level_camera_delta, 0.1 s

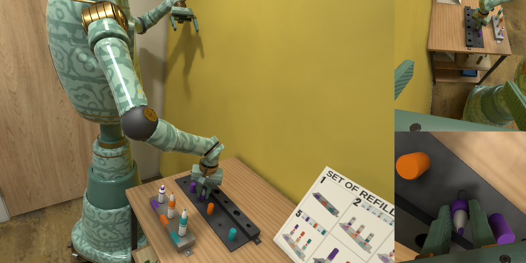R 99 607 644, 0 100 0, -100 0 7, 22. L -48 72 1251, 33 64 -69, -91 3 -41, 110. Base. Camera 636, 6 46 88, 99 -12 0

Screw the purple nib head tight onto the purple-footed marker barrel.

R499495499500495499497
